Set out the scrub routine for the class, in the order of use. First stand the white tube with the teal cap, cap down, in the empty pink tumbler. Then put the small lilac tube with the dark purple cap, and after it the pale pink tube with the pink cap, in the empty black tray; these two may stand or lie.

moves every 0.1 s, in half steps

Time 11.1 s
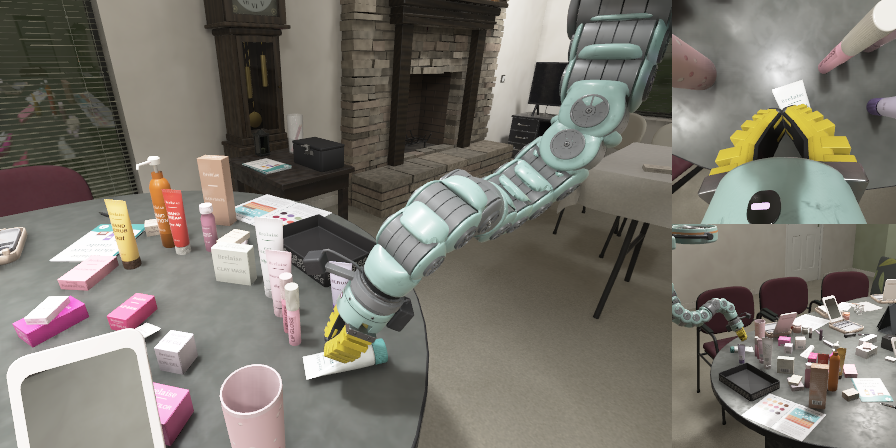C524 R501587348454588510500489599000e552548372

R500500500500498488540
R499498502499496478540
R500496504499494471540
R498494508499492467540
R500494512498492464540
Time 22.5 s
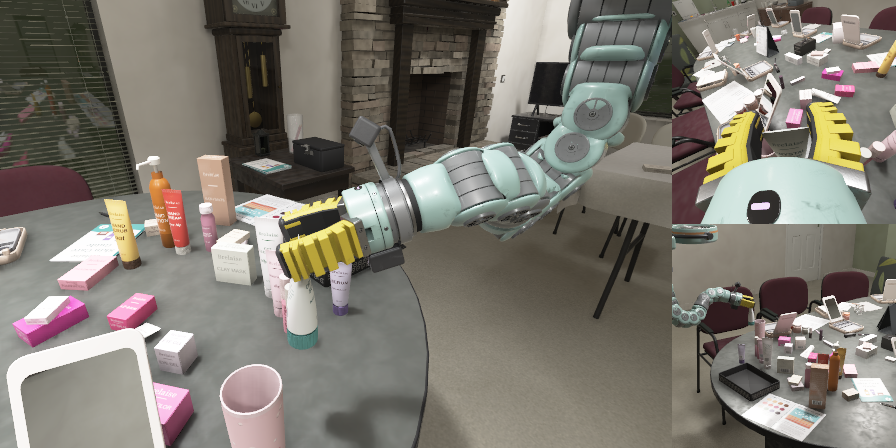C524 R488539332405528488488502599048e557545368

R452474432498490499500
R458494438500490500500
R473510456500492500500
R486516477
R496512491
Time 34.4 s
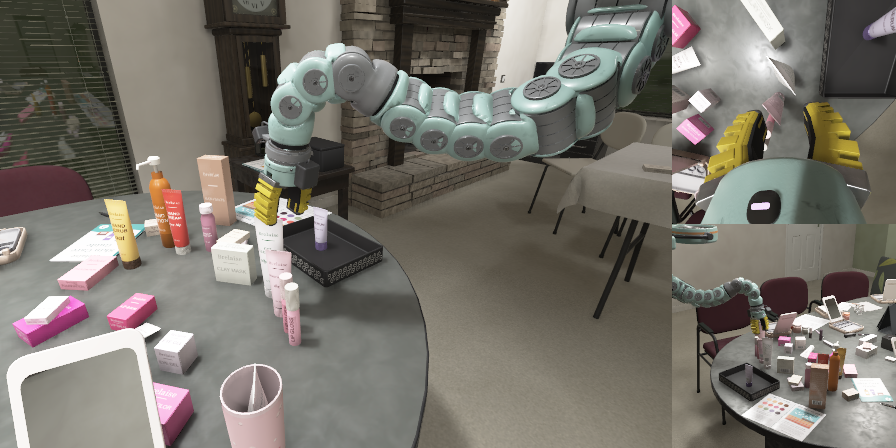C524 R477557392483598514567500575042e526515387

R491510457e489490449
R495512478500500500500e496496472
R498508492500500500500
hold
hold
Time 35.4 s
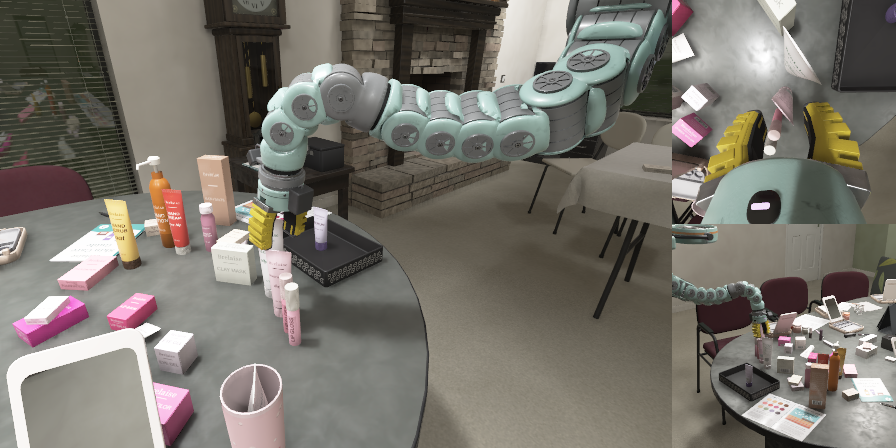C524 R476566387485598514567500574042e524516379

R498564499
R500556500e501524494
R498540499e498514492
R497522501
R499508502
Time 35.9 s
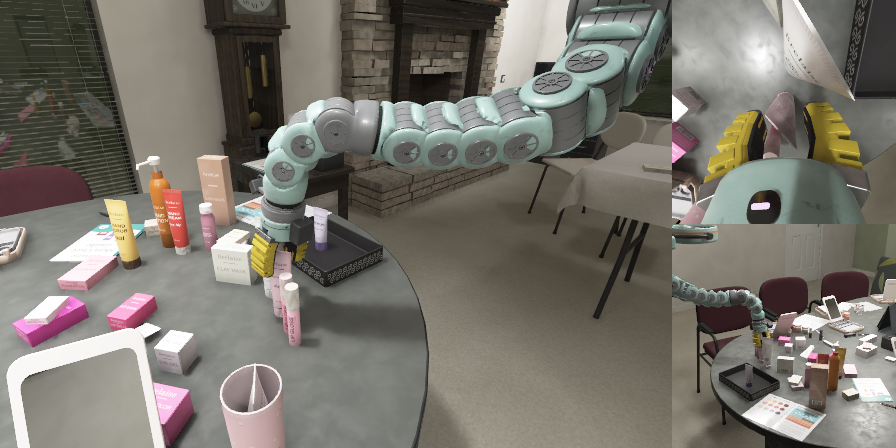C524 R475577387485598514567500574042e524522378

R500502500
hold
R498500499500498500460
R498500499500498500460
R500500500500500500460
hold
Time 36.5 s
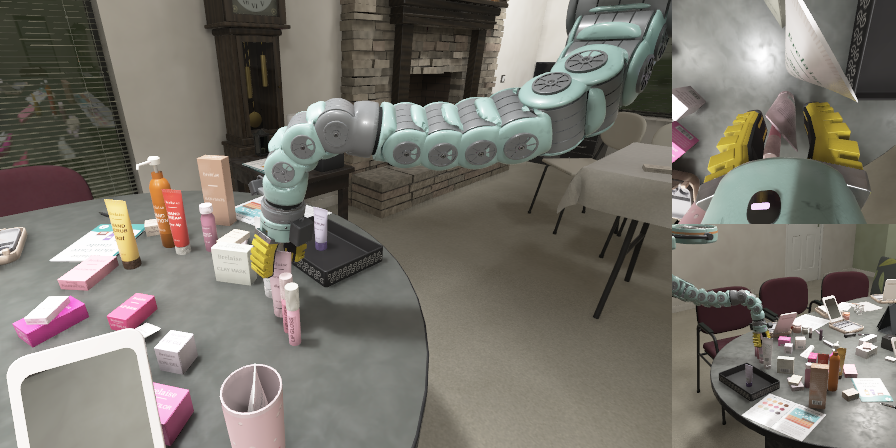C524 R475578387484598514567500575042e524522378

hold
R500500500500500500463
hold
R500500500
hold
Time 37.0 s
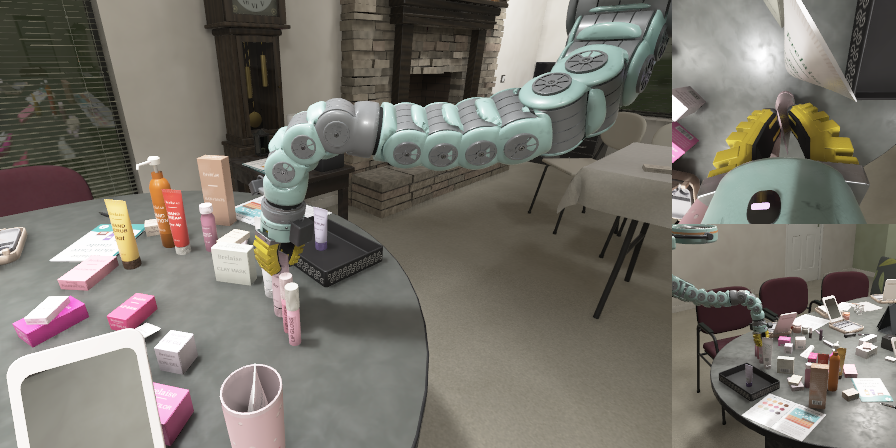C524 R475578387484598514567500575011e524522378

hold
hold
hold
hold
R502488501
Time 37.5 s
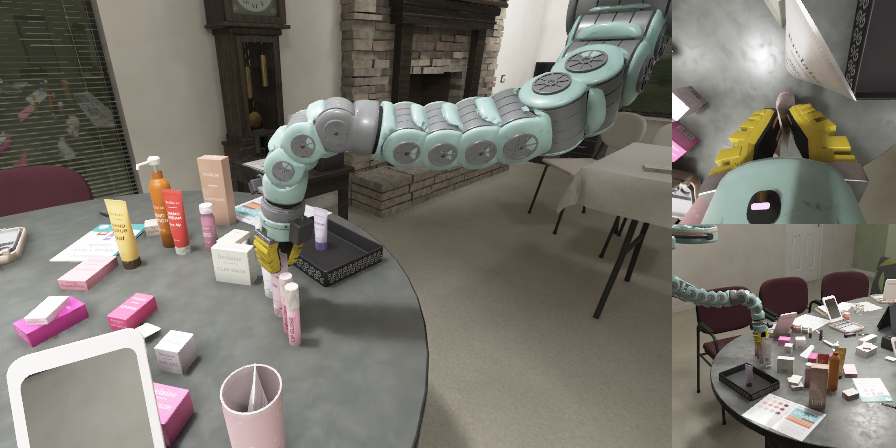C524 R475577387484598514567500575007e524522378

R503470502
R515448509497498501500
R527436516497496501500
R540450526500492500500e533486557
R543470526500490500500e535490563
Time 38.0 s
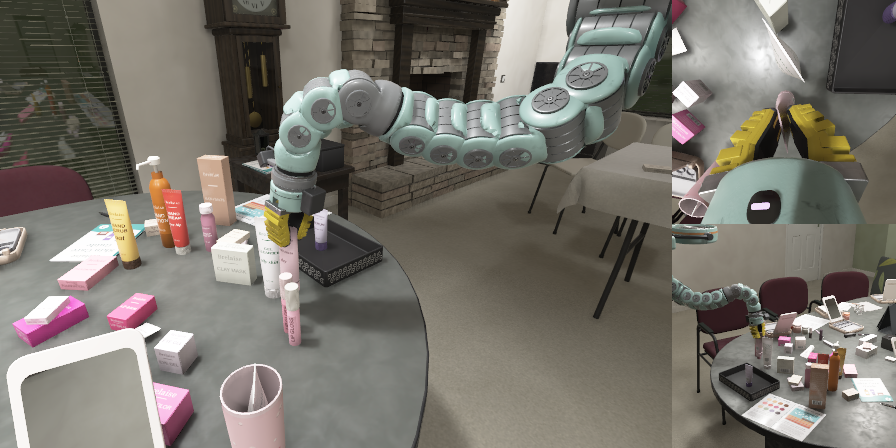C524 R481565390483598513564501577006e530519387

R547480526499490497500e533494569
R549482532499490497500e534500579
R553482548498488499500e537498590
R561486565498486499500e551498598
R561494581499484497500e553504595
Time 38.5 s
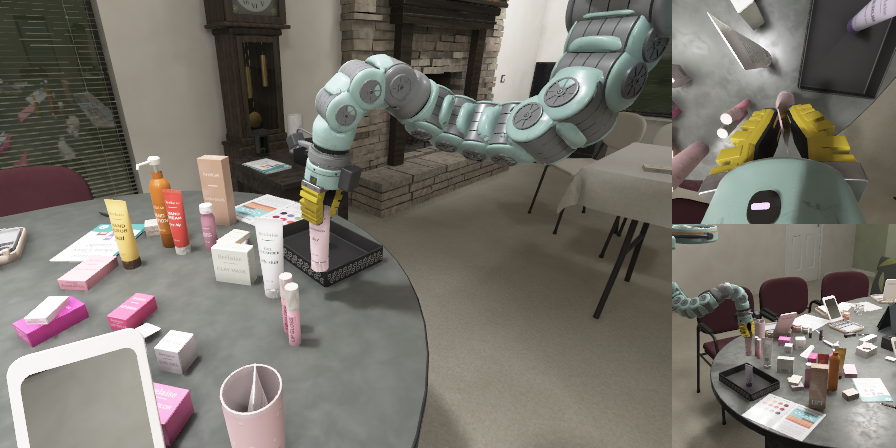C524 R495560400482598512555500584006e540519409

R554500593499482497500
R539508603498480499500
R523518609498482499500
R507532593500484500500
R499548567502488501500
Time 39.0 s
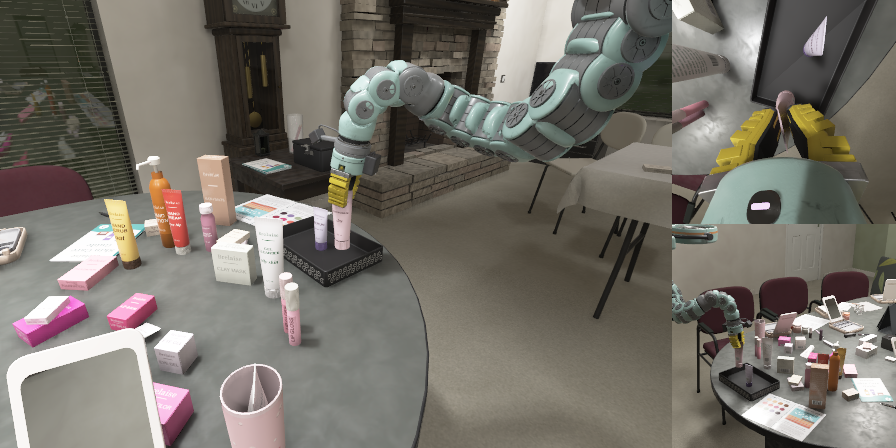C524 R503564426482598507540500591006e552521426

R500558539502492501500
R501556517
R500542504
R498524499
R498510499
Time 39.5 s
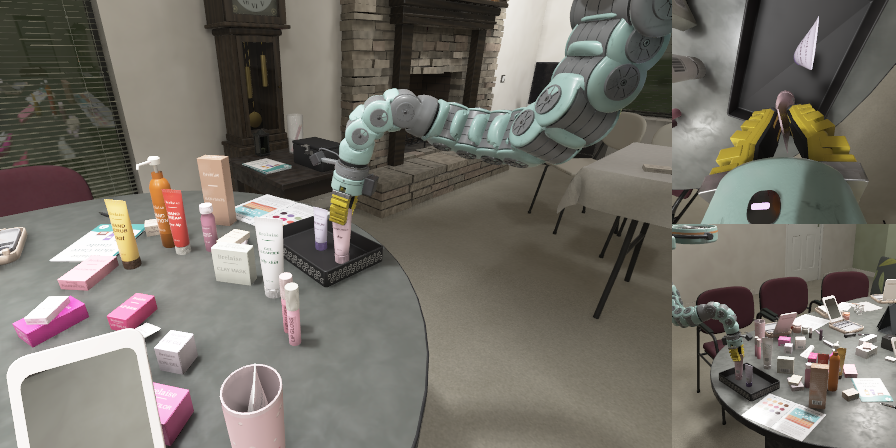C524 R503576431481598507537500593006e554528426

Re499522497
hold
hold
R500502500500500500524
R500502500
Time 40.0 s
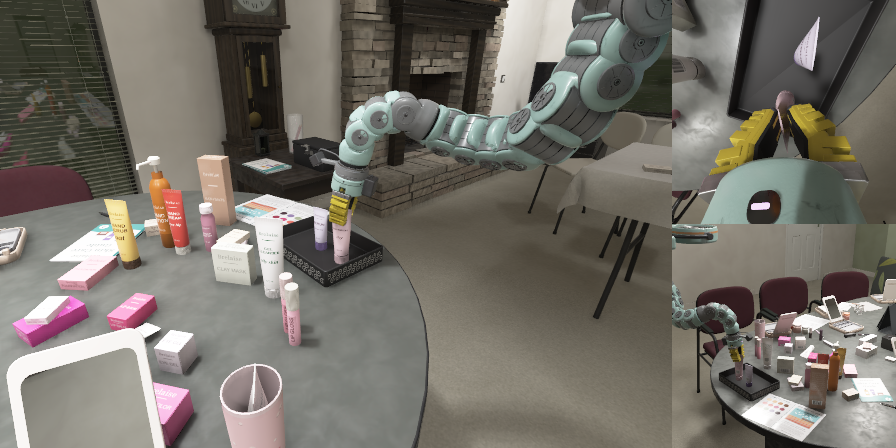C524 R503576431481598508537500593007e553530426

hold
hold
hold
hold
R498500499
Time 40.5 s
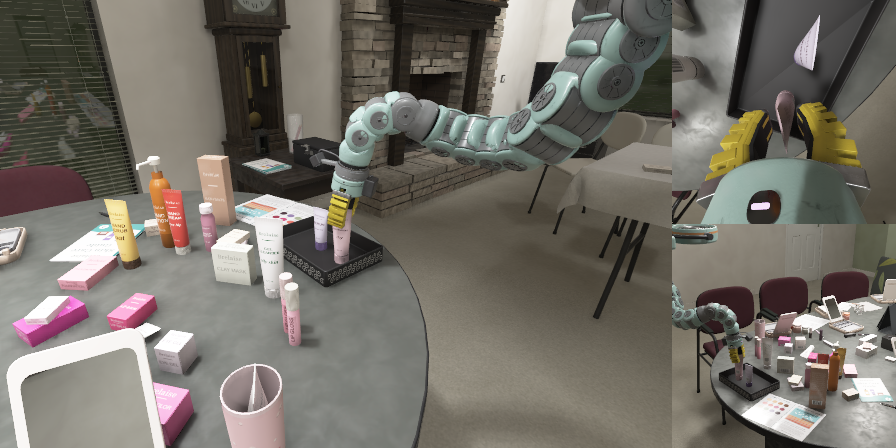C524 R503577431481598507537500593030e553531426

hold
hold
R500488500
R502468501500500500510
R505438499
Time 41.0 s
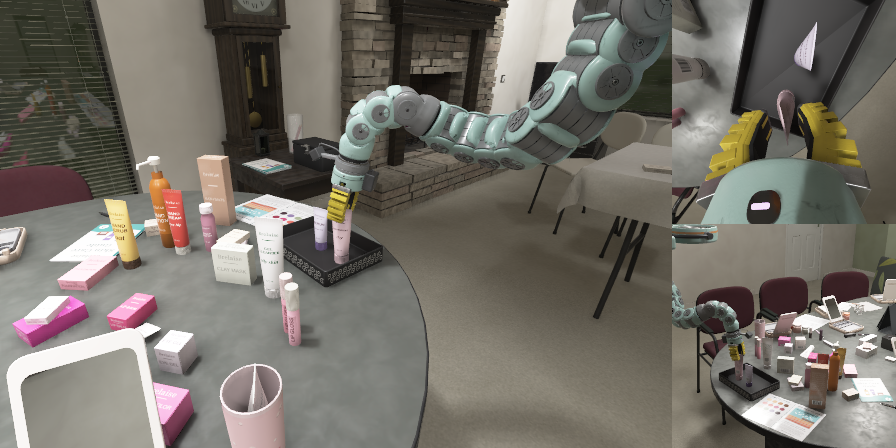C524 R503572431481598507537500593031e553529426

R514412492500502500521
R520410491
R521428492
R517460494
R508484495
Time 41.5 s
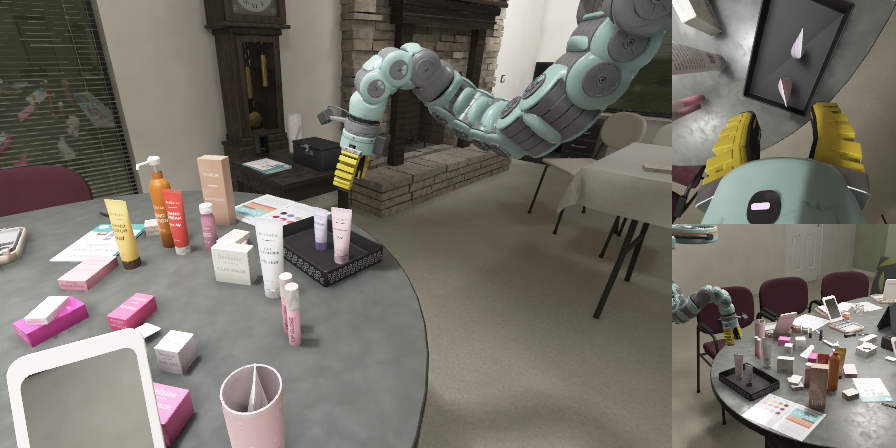C524 R508554429481598508538500593054e555517431

R502496497498498499500
hold
hold
hold
hold
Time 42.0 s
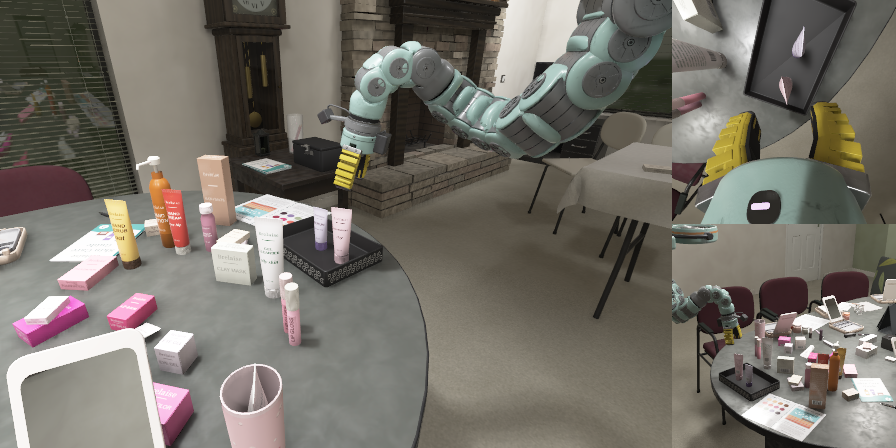C524 R508554429481598507537500593054e555516431

hold
hold
hold
hold
hold
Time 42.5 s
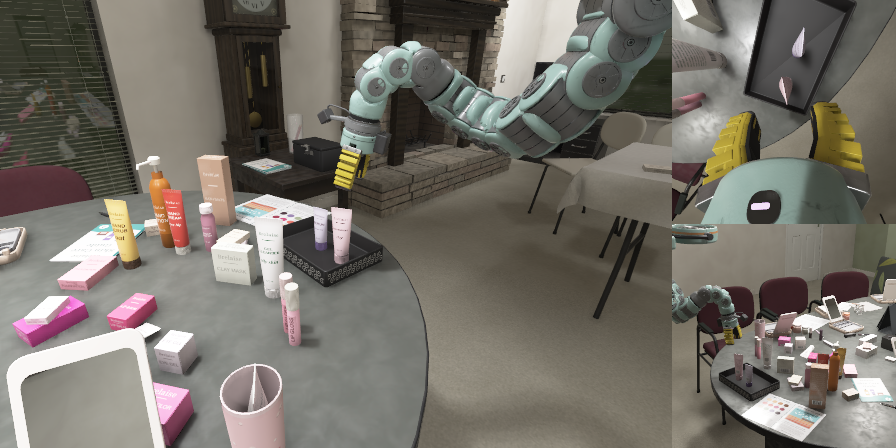C524 R508554429481598507537500593054e555516431

done
